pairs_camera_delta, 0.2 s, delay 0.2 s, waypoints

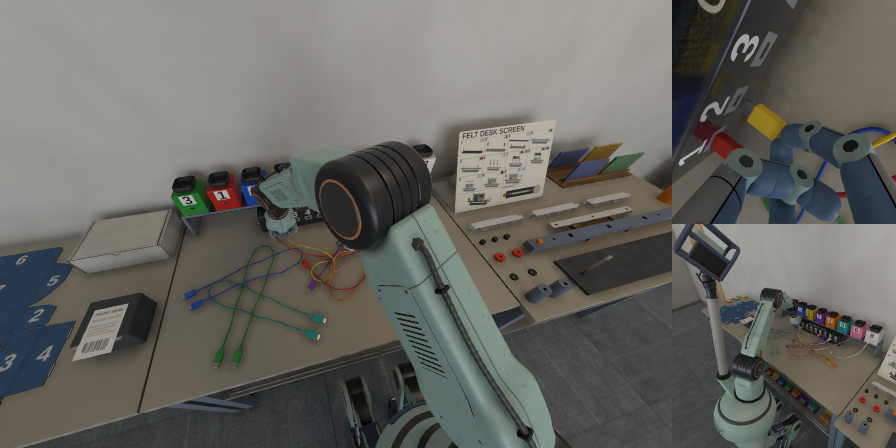R -178 23 771, -9 40 91, 27 89 -37, 11, tips 0 28 102, 6 2 144, -6 1 145. Base. Camera 644, 0 -66 -75

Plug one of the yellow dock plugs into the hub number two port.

position x=-3 y=-8 z=+5 rotation rx=+0.2 ry=-0.3 rz=+0.3 grip=-1 thumb thumb_x=+0 thumb_y=+0 thumb_z=+0 index index_x=-11 index_y=-2 index_z=-7 middle middle_x=+12 middle_y=-2 middle_z=-8 | base forward=+0 left=+0 turn_left=+0.0
